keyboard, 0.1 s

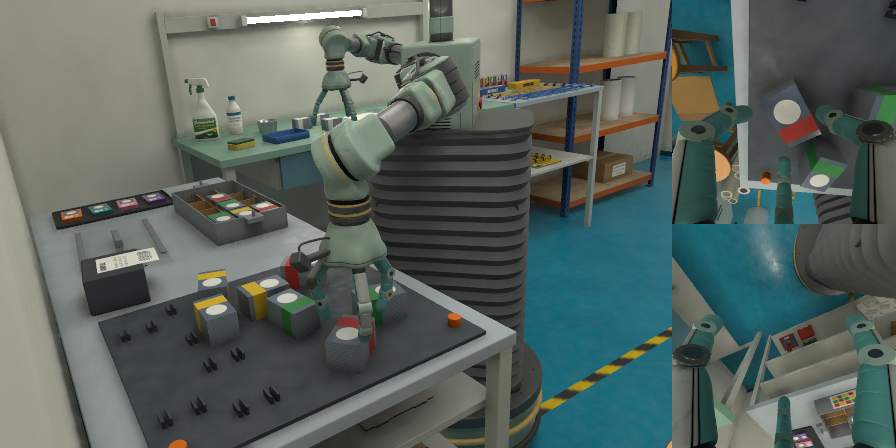R -12 278 1797, 0 100 0, -40 0 -92, 142, tips 0 -82 147, 71 41 147, -71 41 147. L 0 396 701, 0 100 0, -94 0 35, 81, tips 0 49 147, 42 -24 147, -42 -24 147. Base. Camera 478, -3 34 94, 100 8 0

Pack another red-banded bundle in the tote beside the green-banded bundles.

L> f5
